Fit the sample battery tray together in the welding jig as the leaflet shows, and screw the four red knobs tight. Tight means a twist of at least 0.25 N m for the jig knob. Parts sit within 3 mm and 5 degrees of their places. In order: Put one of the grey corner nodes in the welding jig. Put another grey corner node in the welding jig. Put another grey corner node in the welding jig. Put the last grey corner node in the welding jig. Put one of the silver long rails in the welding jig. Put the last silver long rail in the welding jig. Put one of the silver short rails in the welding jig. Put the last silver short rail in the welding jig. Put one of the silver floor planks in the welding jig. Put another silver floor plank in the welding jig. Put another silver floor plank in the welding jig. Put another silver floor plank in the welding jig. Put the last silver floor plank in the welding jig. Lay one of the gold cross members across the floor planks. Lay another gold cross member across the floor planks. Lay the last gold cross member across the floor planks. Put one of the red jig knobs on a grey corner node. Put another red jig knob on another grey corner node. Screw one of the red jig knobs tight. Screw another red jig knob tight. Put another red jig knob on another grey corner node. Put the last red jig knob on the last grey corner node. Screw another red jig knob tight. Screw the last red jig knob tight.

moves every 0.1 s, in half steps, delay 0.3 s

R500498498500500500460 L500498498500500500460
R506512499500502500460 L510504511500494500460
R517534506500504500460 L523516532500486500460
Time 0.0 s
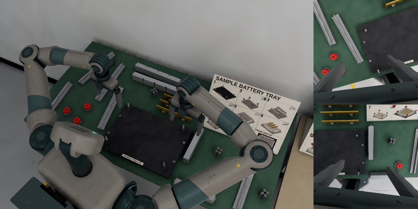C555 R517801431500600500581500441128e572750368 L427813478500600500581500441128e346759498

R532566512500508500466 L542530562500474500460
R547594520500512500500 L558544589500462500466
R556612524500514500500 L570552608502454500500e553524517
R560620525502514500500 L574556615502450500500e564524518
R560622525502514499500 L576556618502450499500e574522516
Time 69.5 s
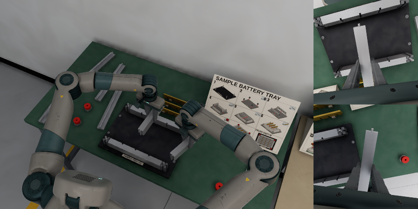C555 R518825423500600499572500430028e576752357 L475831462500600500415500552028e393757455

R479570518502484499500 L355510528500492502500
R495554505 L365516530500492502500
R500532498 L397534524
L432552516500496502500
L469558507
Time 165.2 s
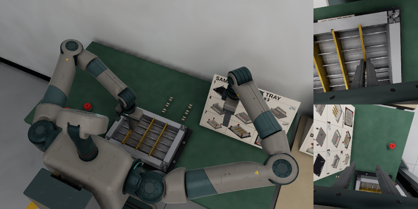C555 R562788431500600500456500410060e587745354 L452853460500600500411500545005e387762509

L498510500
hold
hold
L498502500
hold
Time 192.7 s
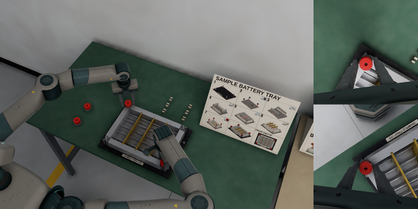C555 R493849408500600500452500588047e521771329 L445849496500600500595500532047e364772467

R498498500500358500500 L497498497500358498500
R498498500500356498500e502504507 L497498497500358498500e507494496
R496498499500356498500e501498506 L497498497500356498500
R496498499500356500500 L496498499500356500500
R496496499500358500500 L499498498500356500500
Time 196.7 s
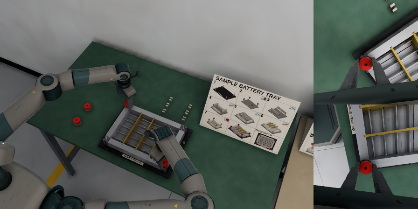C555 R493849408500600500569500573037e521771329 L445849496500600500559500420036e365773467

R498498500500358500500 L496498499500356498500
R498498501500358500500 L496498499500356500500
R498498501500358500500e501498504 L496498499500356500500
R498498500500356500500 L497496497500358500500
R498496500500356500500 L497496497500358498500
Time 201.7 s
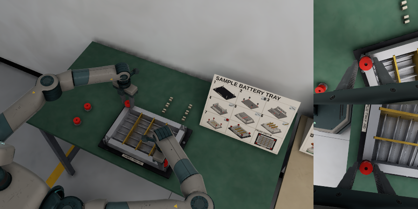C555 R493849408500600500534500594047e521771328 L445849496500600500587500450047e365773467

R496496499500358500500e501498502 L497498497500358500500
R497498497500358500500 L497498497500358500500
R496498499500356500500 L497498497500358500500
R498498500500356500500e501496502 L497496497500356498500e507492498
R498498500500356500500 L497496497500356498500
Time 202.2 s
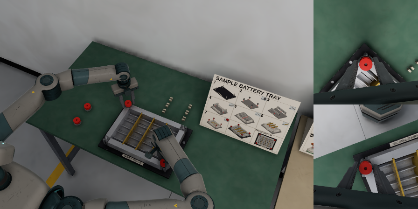C555 R493849408500600500435500576047e521771329 L445849496500600500586500551047e364772467

R498496500500358500500 L496496499500356498500
R496498499500358500500 L497498497500358500500
R496498499500358500500e501498502 L497500497500358500500
R496498499500358500500 L497498497500358500500
R498496500500358500500 L497498497500358498500
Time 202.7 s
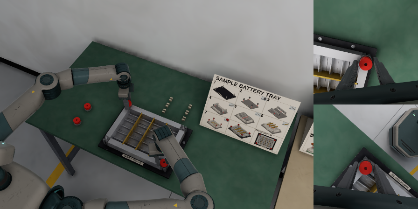C555 R493849408500600500402500481047e521770329 L445849496500600500498500600047e365771467

R497498497500358500500e499496504 L497498497500358498500e504502499
R499498498500358498500 L498498500500358498500
R499498498500364498500 L498496500500364500500
R498496500500398500500 L498496500500398500500
R498496500500446500483 L497496497500446500483
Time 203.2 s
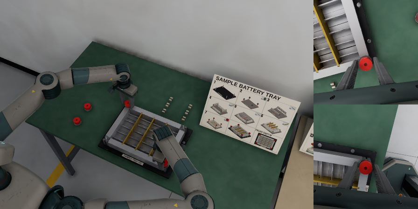C555 R492849408500600500468500405047e521770329 L445849496500600500413500548047e365770467

R496498499500522500500 L497498497500522500500
R496498499500586500500e498498508 L496498499500586500500
R496498499500628500500 L496498499500628500500
R496498499500642500500 L496498499500642500492
R498498500500646500500 L496498499500644500500
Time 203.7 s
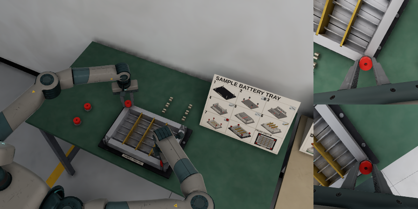C555 R492849408500600501528501404037e521770328 L445849496500600500401500489036e365769467

R499498498500646500490e499504506 L496498499500646500500
R499498498500646500500 L496498499500646500500
R499498498500646500500 L496498499500646500500
R497498497500646500500e501502502 L496498499500646500500
R497498497500646500500 L496498499500646500500
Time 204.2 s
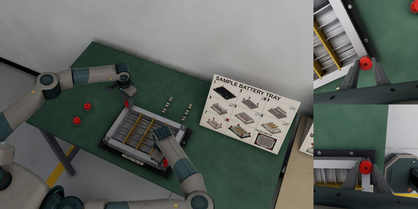C555 R492849408500600500435501424037e521770329 L445849496500600500437500577035e365770467

R497498497502646500500 L496498499502646500500
R497498497502646500500e501502502 L496498499502646500500
R497498497502646500500 L496498499502646500500
R497498497502646500500 L496498499500646500500
R497498497502646500500e501500502 L496498499500646500500
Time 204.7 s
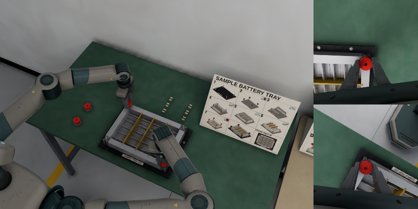C555 R493849408501600500402501521037e521770329 L445849496500600500538500592035e365771467

R497498497502646500500 L496498499500646500500
R497498497501646502500 L496498499500646500500
R497498497500640502500 L496498499500640500500
R497498497500600502500 L497498497500602500490
R497498497500556500500 L497498497502556500490
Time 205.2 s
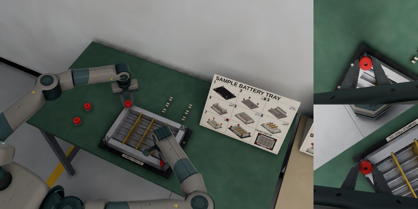C555 R493849408501600500471500596037e521770329 L445849496500600500599500511035e365772467

R497498497500520500490 L495498497502520500490
R499498498500508500490 L495498497500506500490
R499498498500504500490 L495498497500502500500
hold
hold
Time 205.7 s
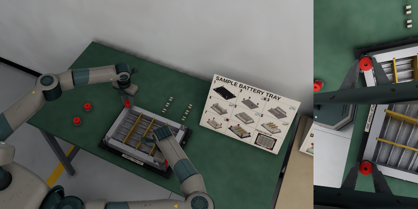C555 R493849408500600500534500594037e521771329 L445850496500600500586500449036e364773467

hold
L497498497500544500500
L497498497500580500500
L496498499500580500500
hold
hold
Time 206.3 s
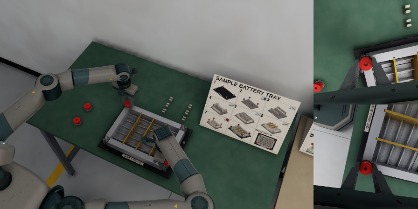C555 R493849408500600500535500594036e521771328 L445850496500600500583500445036e364773467

L495498497502506500490
hold
hold
L495498497500504502500
hold
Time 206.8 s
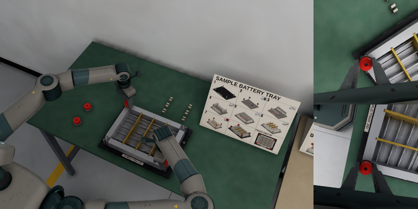C555 R493849408500600500535500594036e521771328 L445850496501600500561500421036e364773467

hold
hold
R497496497500500500517 L494496499500502500517
R496494499 L496494499500500500500
R496488499 L497488497
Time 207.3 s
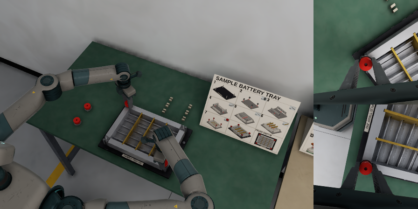C555 R493849408500600500535500594036e521771328 L445850496500600500560500420036e365773467

R498478501e501488506 L497478497
R498458500500498500500 L486460499500498500500
R498434500500494500500 L467446502500496500500
R497404497500480498500 L426458506500490500500
R497382497500466498500 L388482511500486500500
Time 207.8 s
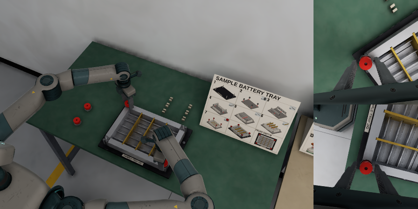C555 R492848408500600500535500594053e521771328 L445848496500600500560500420053e365772467

R497368497500454498500 L358508516500480500500
R497364497498446500500e497450505 L348518516498480500500
R499362496498444500500e498464510 L348524516498478500500e355504544
R499362494498442500507e493446513 L348524514498480500510
R499362494498442500500 L350524516498478501500
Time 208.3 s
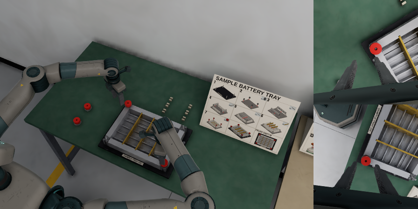C555 R492829408500600501519499598053e521764327 L430842498500600501566501425053e346767477

R499368494498444500500 L352524515498480501500
R499384496498452500500 L371520513498482501500
R499412498500464500500 L399516508500486502500
R499448498500478500500 L441510504
L473504502
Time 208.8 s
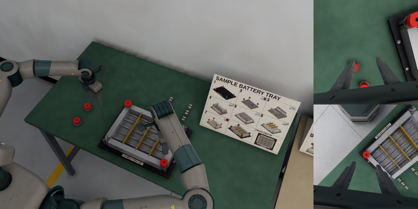C555 R493800407500600501477500597060e519753329 L398847502501600501577500436063e315768484

hold
R499498498
hold
hold
hold
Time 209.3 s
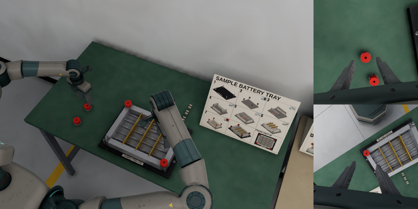C555 R493788407500600500461500592060e518749331 L385850503500600500581500441063e303769485

hold
R498498500 L500498498
hold
hold
hold
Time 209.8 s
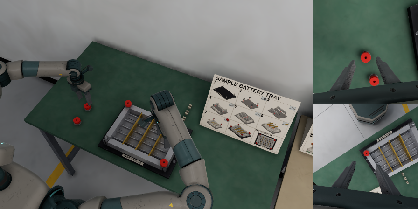C555 R493788407500600500461500592060e518749331 L385850504500600500581501441063e303769485

L496524499
L494550499
L494570499e506534499
L496568499
L498554500
L499538498500500498500
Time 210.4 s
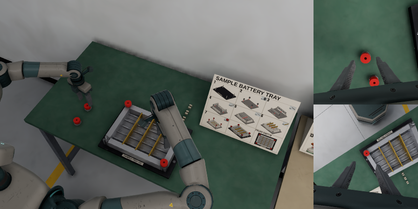C555 R493788407500600500461500592060e518749331 L385853503500600500581501441063e303771485

L499520498
L499508498
hold
L498498500500500500464
L498498500
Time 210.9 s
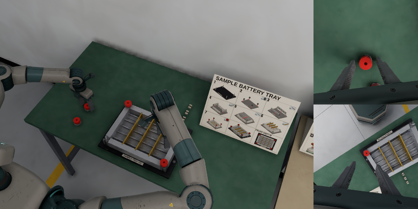C555 R493788407500600500461500592060e518749331 L385864503500600500581500441063e304776484

hold
hold
hold
hold
R475508510500498500503 L498480500500500500490
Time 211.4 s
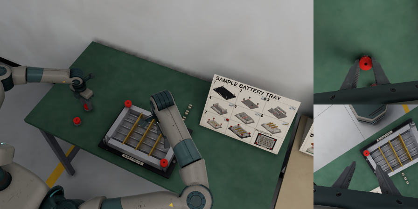C555 R493788407500600500461500592060e518749331 L385865503500600500581500441034e304777484

R451522525500494500500 L498460500
R419538544500490500500 L498428500
R399548557500486500500e490498584 L491414504500498500500
R385554566500486500500e483498603 L465424526500490500500
R380556569500484500500e477498612 L430444549500480500500
R378558569500486500500e469502618 L400450545500468500500
R378558569502484500500 L385436523500460500500
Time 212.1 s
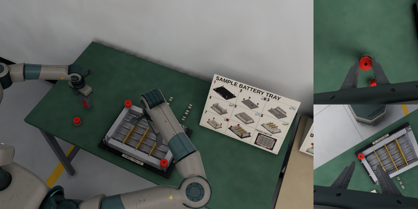C555 R483794413500600500457500590063e518749339 L385855504500600500581500441034e303772485

R378556569502486500500 L385412488500456500500
R380556567502484500500 L396394464500458500500
R383558566502486500500 L406384448498460500500
R385560566502484500500 L414382442498462501500e412442466
R384560568501486502500 L414380442498462501500
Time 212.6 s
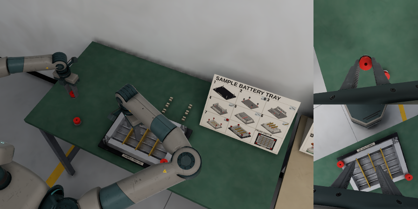C555 R457806429501600500447500585063e511749364 L367842510500600501592500460034e286764483

R384558568501484502500e423528613 L414380442498464501500
R382558568501486502500e415526609 L410380447498462501500
R382556568502484500500 L407382450498462501500
R382558568502486500500 L401384457498460501500
R386556569502484500500 L401388465498462501500
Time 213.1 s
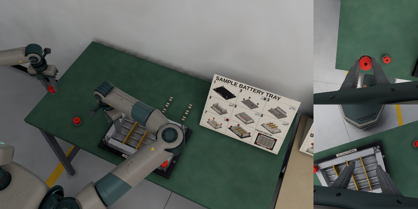C555 R433819443500600500438500578063e498755389 L347817500501600501599499488034e265753475

R386558569502486500500 L414404473498466501500
R386558569502484500500 L433426479500474502500
R386558569502484500500 L460454486500484502500
R386558569502484500500
R386558569502486500500
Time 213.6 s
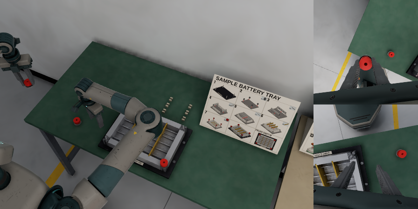C555 R408832459500600499429501571063e477761410 L327794492501600500599499516034e248746464

R389556567504486501500
R404548557504488501500
R425536543504490501500
R459520525
hold
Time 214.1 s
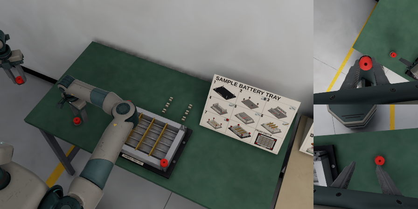C555 R383845474500600499422501563063e452770425 L321789490500600500597500523034e245745462

hold
R502498499
hold
hold
hold
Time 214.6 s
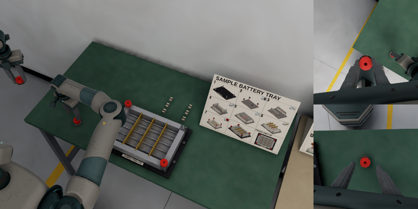C555 R373850480500600500419500559063e441773429 L322788490500600500597500522034e245745462

R503498497
R505498495 L503496495
hold
R503498497
hold
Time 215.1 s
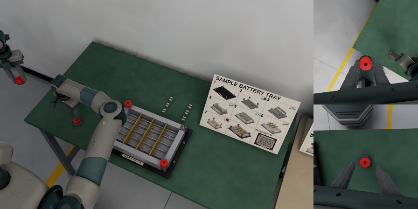C555 R373850480500600500419500559063e441773428 L321789490500600500597500523034e245745462

hold
R500524498
R500550498
R500570498
R500568498
R500552498
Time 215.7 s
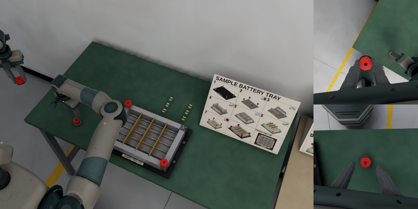C555 R373850480500600500419500559063e441774428 L322788490500600500597500522034e245745462

R501538496
hold
R501508496
R500500498
R500498498500500500464
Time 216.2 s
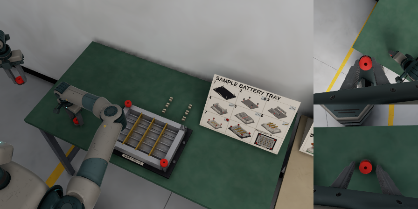C555 R374864480500600500419500559063e440782428 L322788490500600500597500523034e245745462

hold
hold
hold
hold
hold
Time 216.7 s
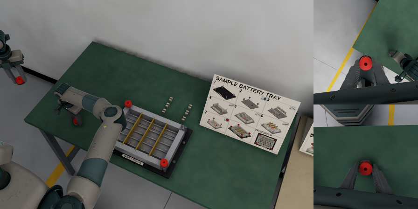C555 R373865480500600500419500559036e440783428 L322788490500600500597500522034e245745462

R500480498 L501498496
R500460498 L501500496
R500428498 L508504492500490500500
R501404496 L520508486500478500500
R509378496500494500500 L538514481500462500500e520488511
R524362494500484500500 L552520474500450500500
R556366489500464500500 L566528467500434500500
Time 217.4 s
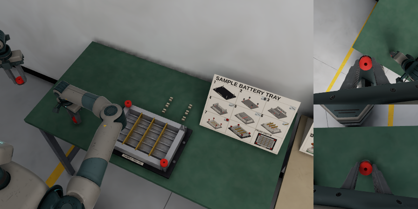C555 R373860480500600500419500559036e440779428 L322789490500600500597500524034e245745462

R584382484498446500500 L578532461500422498500
R612420480498428500500 L584536459500414498500
R627452480498418500500 L586536460500412498500e561480527
R633482479498412500500 L584538459500412500500
R635496480498412500500 L584538459500412498500
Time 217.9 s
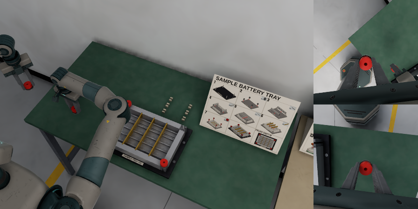C555 R381834479500600501410500545036e448764426 L332794485500600500581500559034e252742466

R635504480500412500500 L584538459500412498500
R635506480500412500500 L584538459500412498500
R635506480500410500500 L584536459499412498500e583484525
R635506478500410498500 L584536459500412498500e587480522
R635508478500410498500 L584536459500412498500e590480518
